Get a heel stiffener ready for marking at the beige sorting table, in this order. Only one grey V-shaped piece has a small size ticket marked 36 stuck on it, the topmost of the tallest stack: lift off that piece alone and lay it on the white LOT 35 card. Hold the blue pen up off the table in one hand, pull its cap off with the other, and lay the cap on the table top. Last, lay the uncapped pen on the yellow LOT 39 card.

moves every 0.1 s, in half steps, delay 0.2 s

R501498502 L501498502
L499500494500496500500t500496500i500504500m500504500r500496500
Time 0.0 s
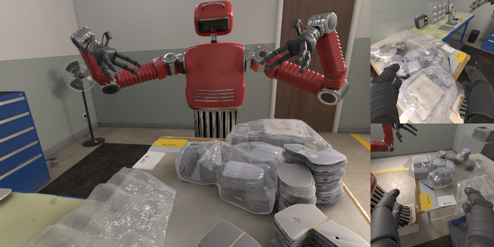C520 R443521465575555462456498410126t518426647i518574647m482574647r482426647e397542549 L583522445426554460456507590126t518574647i518426647m482426647r482574647e664558494

L497506479502488499500t500493500i500508500m500508500r500492500
L493512459506476499500t500490500i500510500m500510500r500490500
L489520441508464499500t500489500i500510500m500510500r500490500
L487524427509456500500t500491500i500510500m500510500r500490500
L485526419509452500500t500493500i500511500m500511500r500489500e472494462
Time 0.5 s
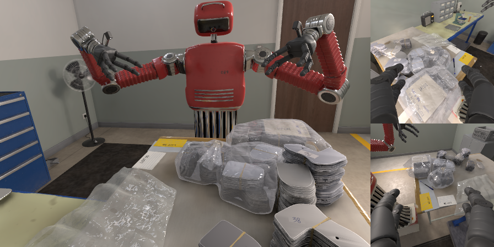C520 R443521465575555462456498410126t518426647i518574647m482574647r482426647e397542549 L582526434436557448439503579108t518562647i518438647m482438647r482562647e664556492

L486528416511450500500t500495500i500511500m500511500r500489500e459498453
L486528414510448498500t500495500i500511500m500511500r500489500e448498447
L484528415510448498500t500494500i500511500m500511500r500489500e440498444
L483528413510448498500t500493500i500511500m500511500r500489500e433498443
L483528413510448498500t500492500i500512500m500512500r500488500e427498445
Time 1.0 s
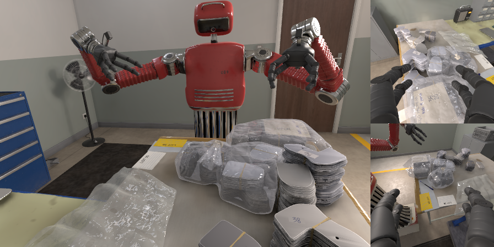C520 R443521465575555462456498410126t518426647i518574647m482574647r482426647e397542549 L578535411464564432411498545082t518552647i518454647m482454647r482546647e652555480

L483528413508448499500t500491500i500510500m500510500r500490500e426490448
L483528413511448500500t500491500i500505500m500505500r500495500e438470451
L484528415511450500500t500491500i500504500m500504500r500496500e449446455
R501496502 L484526415508450499500t500496500e445436457
L483528413508450499500t500495500e435432457
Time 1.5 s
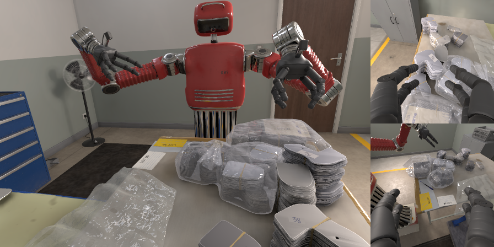C520 R443521465575555462456498410126t518426647i518574647m482574647r482426647e397542549 L575542390495571429400497504060t518540647i518464647m482464647r482536647e635548467

L485528413510450498500t500498499i500503499m500503499r500497499e423432460
L487524418509454500500t500493499i500509498m500509498r500491498e413432462
L489518437506464499500t500498500i500499500m500499500r500501500e423446475
L492510458504474500500i500498500m500498500r500502500e441458485
L495504478502484499500t500501500i500495501m500495501r500505501e464474494
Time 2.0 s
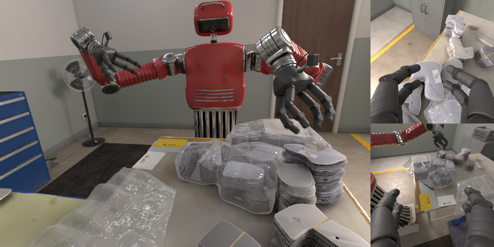C520 R443521465575555462456499410126t518426647i518574647m482574647r482426647e397542549 L572550368524576440407500463047t518533646i518471646m482471646r482529646e615531457

L499500492
hold
hold
hold
hold
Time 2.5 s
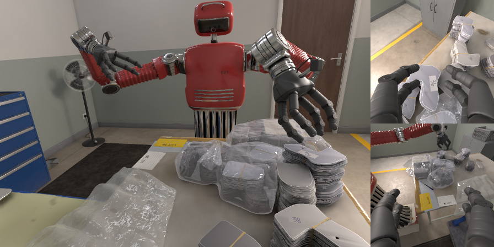C520 R443521465575555462456498410126t518426647i518574647m482574647r482426647e397542549 L572551365528577442410501457052t518534646i518466647m482466647r482534647e610528456

hold
hold
L501494502
L501492502
hold
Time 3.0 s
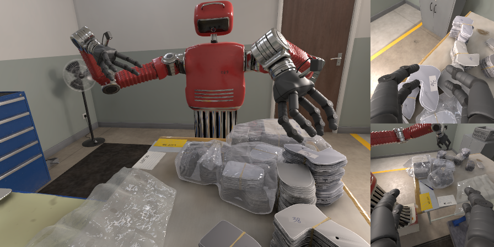C520 R443521465575555462456499410126t518426647i518574647m482574647r482426647e397542549 L572551365528577442410500457052t518534646i518466647m482466647r482534647e610528456

hold
L500500504
L501512506
L502528510
L501540513
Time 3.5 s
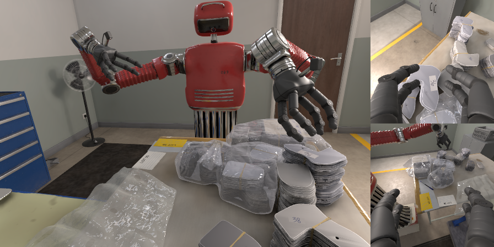C520 R443521465575555462456499410126t518426647i518574647m482574647r482426647e397542549 L572553366528577442410500457052t518534646i518466647m482466647r482534647e611528456

L501548513499498503500
L501538508
L502524504500500500500
L499508503
hold
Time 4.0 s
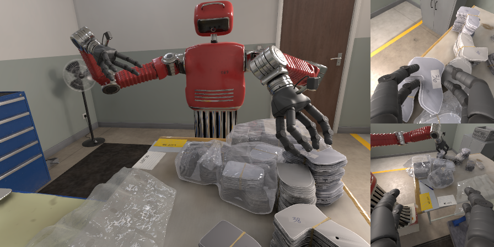C520 R443521465575555462456499410126t518426647i518574647m482574647r482426647e397542549 L572562368528577442410499456052t518534646i518466647m482466647r482534647e614534457

hold
hold
hold
Lt500497500i500504500m500504500r500496500
L500498500t500496500i500505500m500505500r500495500
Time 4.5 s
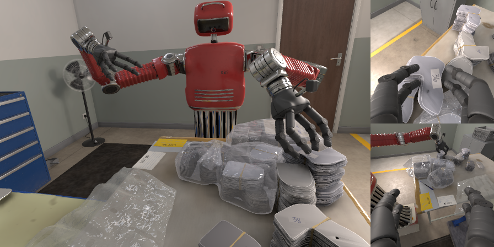C520 R443521465575555462456499410126t518426647i518574647m482574647r482426647e397542549 L572563368528577442410500456052t518534646i518466647m482466647r482534647e614534457

Lt500495500i500505500m500505500r500495500
Lt500496500i500505500m500505500r500495500
Lt500496500i500504500m500499500r500496500
Lt500496499i500508498m500508498r500492498
Lt500488497i500518494m500520494r500481494
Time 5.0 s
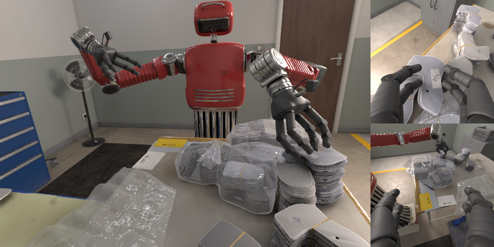C520 R443521465575555462456499410126t518426647i518574647m482574647r482426647e397542549 L572563367528577442410500456039t518528646i518473647m482470647r482528647e614534457

Lt500483494i500526490m500529490r500473490
Lt500488496i500517494m500525492r500477492
Lt500508503i500486505m500502501r500500501
Lm500502501
Li500481506m500503500r500500501
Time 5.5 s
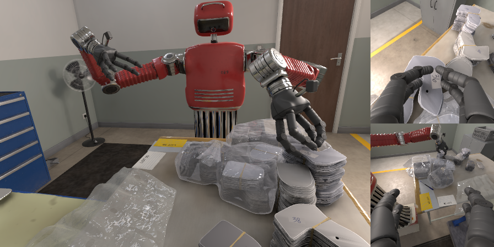C520 R443521465575555462456499410126t518426647i518574647m482574647r482426647e397542549 L572563367528577442410500456006t518515642i518493640m482472646r482526646e614534457

L501494502
Lm500505499r500498500
L501492502
L501490502m500505499r500496499
Lm500505499
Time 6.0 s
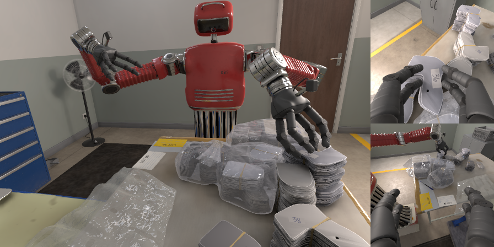C520 R443521465575555462456499410126t518426647i518574647m482574647r482426647e397542549 L572562367528577442410500456036t518526646i518474646m482472647r482529647e614534457

Lm500506499r500495499
Lr500495499
hold
Lm500506499r500494498
Lm500507499
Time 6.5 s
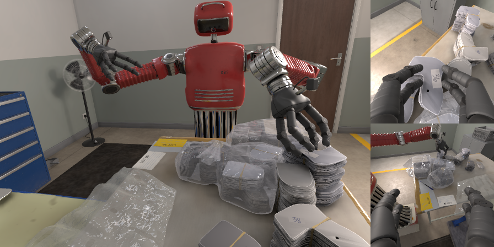C520 R443521465575555462456499410126t518426647i518574647m482574647r482426647e397542549 L572562367528577442410500456036t518526646i518474646m482472647r482529647e614534457

Lt500498500i500502500m500503499r500497499
Li500504500m500506499r500494499
Lt500490497i500514496m500516495r500484496
Lt500484494i500523491m500526491r500473491
Lt500484494i500523490m500529489r500471489
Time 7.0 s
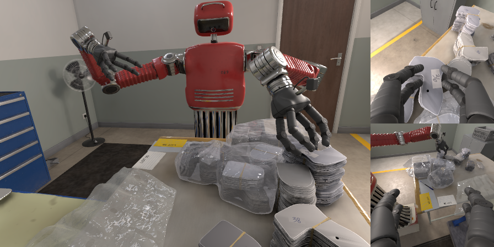C520 R443521465575555462456499410126t518426647i518574647m482574647r482426647e397542549 L572562367528577442410500456029t518523646i518478646m482472647r482528647e614534457

Lt500507503i500491503m500504500r500495500
hold
Li500482507m500505500r500494500
L501494502m500507499
L501488502m500508499r500492499
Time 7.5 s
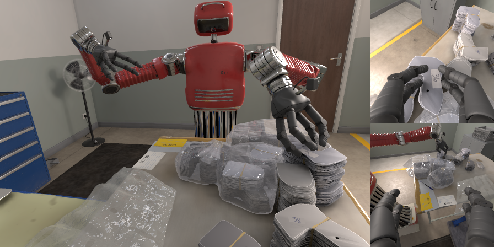C520 R443521465575555462456499410126t518426647i518574647m482574647r482426647e397542549 L572562367528577442410500456029t518523647i518478646m482472647r482528648e614534457

L501478502m500509499r500491499
L501464502m500510498r500490498
L501456502m500511498
L501458502m500512497r500489497
L501468502r500488497
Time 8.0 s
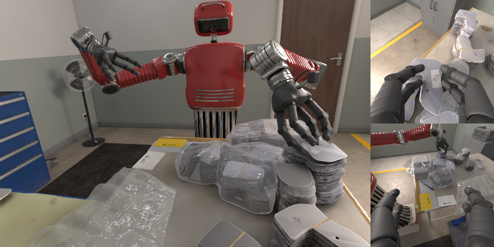C520 R443521465575555462456499410126t518426647i518574647m482574647r482426647e397542549 L572554367528577442410500456030t518523647i518477646m482472648r482528648e613531457

L501482502m500513496r500487496
L501492502m500514496r500487496
Lr500486496
Lm500515496
L497496503m500516496r500485496
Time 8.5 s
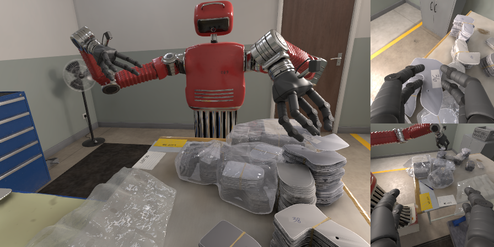C520 R443521465575555462456499410126t518426647i518574647m482574647r482426647e397542549 L572552367528577442410500456030t518523647i518477646m482472647r482527647e613528457

L483496512500506500500m500517495r500484495
L464496523500514500500r500483495
L440498538500524500500m500518495
L421498549502532499500m500519494r500482494
L411498555502536499500
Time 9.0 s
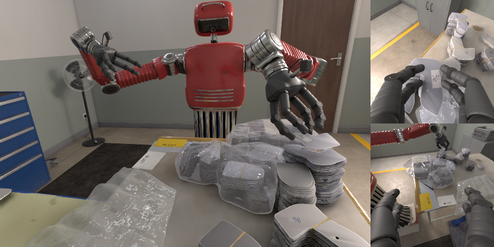C520 R443521465575555462456499410126t518426647i518574647m482574647r482426647e397542549 L562552373520577439405500468030t518523647i518477646m482473647r482527647e613529457

L405498558500540500500m500520494r500481494
L402498560500540500500m500520493r500480494e484514498
L405498556501538502500m500521493e477514497
L401498558503540501500m500522493r500479494e472510497
L405498556502540499500m500522493r500478493
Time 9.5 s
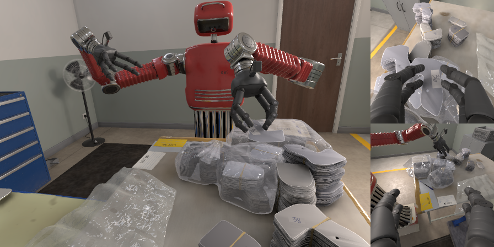C520 R443521465575555462456499410126t518426647i518574647m482574647r482426647e397542549 L539552386500577436400500500030t518523647i518477646m482473647r482527647e610532456

L403498557500540500500m500523493
L401498558500540500500m500523492r500477493
L403498557501540502500m500524492r500476492
L403496557501540502500
L405498556500538500500m500525492r500475492
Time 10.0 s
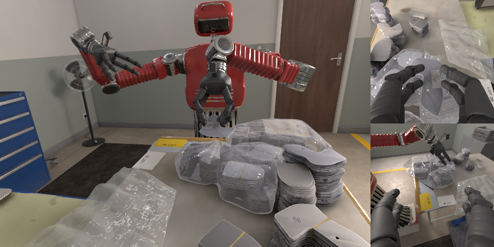C520 R443521465575555462456499410126t518426647i518574647m482574647r482426647e397542549 L509552403475577442408500539030t518523647i518477646m482473647r482527647e600533456

L405496556500540500500m500526491
L403498557501540502500r500474491
L406500553501538502500m500527491r500473491
L406508553500538500500e441512509
L409518552500538500500m500528490r500472490
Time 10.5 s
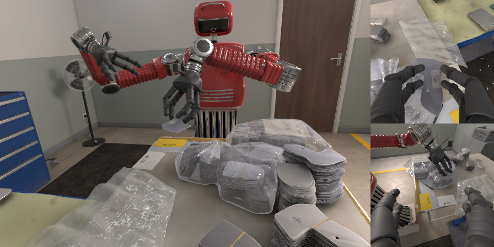C520 R443521465575555462456499410126t518426647i518574647m482574647r482426647e397542549 L486553416458577453425500566030t518523647i518477646m482473647r482527647e587533457

L420536547500534500500
L436554538501526502500m500529490r500471490
L459572525501516502500m500529489
L478582514500510500500m500530489r500470489
L494586505r500469489
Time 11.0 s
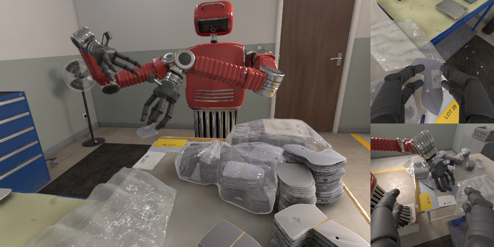C520 R443521465575555462456499410126t518426647i518574647m482574647r482426647e397542549 L467565427447578466445500584030t518523647i518477646m482473647r482527647e576539460

L499586503m500531489
L501572502m500531488r500468488
L501556502m500532488
L503540501r500467488
L503524501m500533487
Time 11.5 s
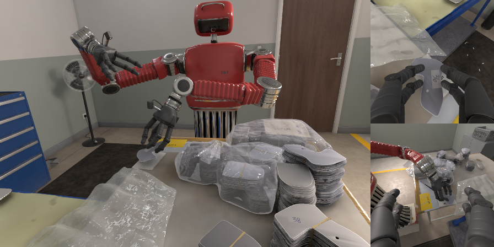C520 R443521465575555462456499410126t518426647i518574647m482574647r482426647e397542549 L465586428447578467447500585030t518523647i518477646m482473647r482527647e577550462

L501512502r500466487
Lm500534487
Lm500534486r500465486
Lm500535486
Lt500502499i500497500m500533486r500467486
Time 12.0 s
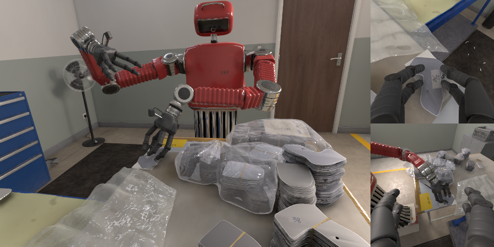C520 R443521465575555462456499410126t518426647i518574647m482574647r482426647e397542549 L466590428447578467447500585030t518523647i518477646m482473647r482527647e577552463

Lt500506500i500494501m500530488r500470488
Lt500509500i500491500m500526489r500474489
Lt500509500i500491500m500524489r500476489
Lm500522490r500478490
Lm500521491r500479491
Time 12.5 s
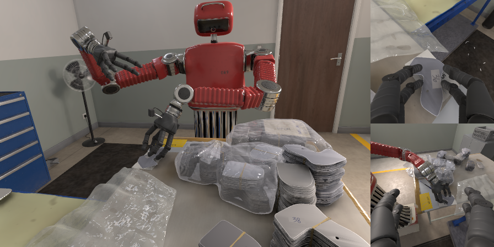C520 R443521465575555462456499410126t518426647i518574647m482574647r482426647e397542549 L466589428447578467447500585046t518532647i518469647m482473646r482527646e577552463

Lm500520492r500480492
Lm500519493r500481493
Lm500517494r500483494
Lm500516495r500484495
Lm500515496r500485496
Lm500514496r500486496
Lm500513497r500488497
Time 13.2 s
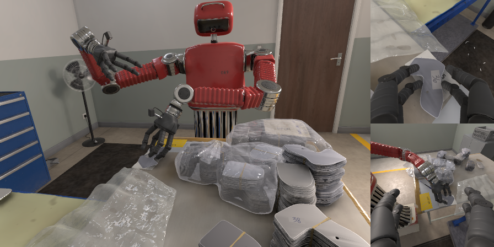C520 R443521465575555462456499410126t518426647i518574647m482574647r482426647e397542549 L466589428447578467447500585053t518534646i518466647m482473645r482527645e577552463

Lm500512497r500489497
L501494502m500511498r500490498
Lm500509498r500491498
L501494502m500508499r500492499
Lm500507499r500493499
Lm500506500r500494500
Lm500505500r500496500
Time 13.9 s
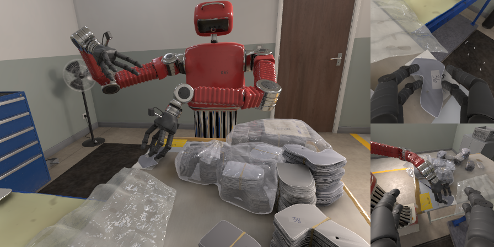C520 R443521465575555462456499410126t518426647i518574647m482574647r482426647e397542549 L466589428447578467447500585053t518534646i518466647m482472646r482528645e577551462

Lm500504500r500497500
Lm500503500r500498500
Lm500502500r500498500
Lm500501500r500499500
Lm500500499r500500499
Lm500499499r500501499
Lm500498500r500502500
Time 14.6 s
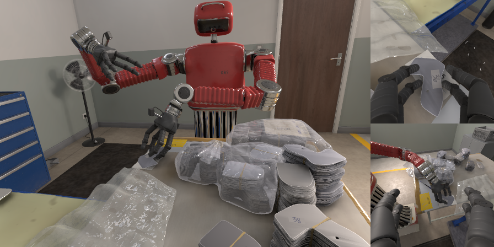C520 R443521465575555462456499410126t518426647i518574647m482574647r482426647e397542549 L466589428447578467447500585053t518534646i518466647m482471647r482529646e577551462

Lm500497500r500502500
Lm500496501r500503501
Lr500503500
hold
Lr500502500
